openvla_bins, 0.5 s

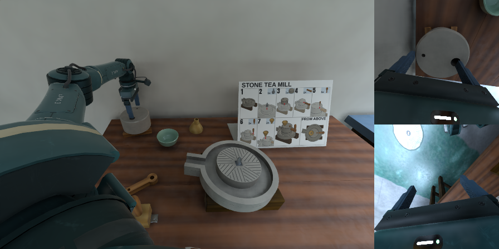R 461 247 63, 0 79 62, -74 -42 53, 110. L -259 -76 784, 0 78 62, -2 62 -78, 102. Base. Head 42 38. Camera 543, 0 -79 -62

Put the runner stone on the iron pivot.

128 128 128 128 128 128 255 127 133 135 128 129 129 237 128 128 128 128 128
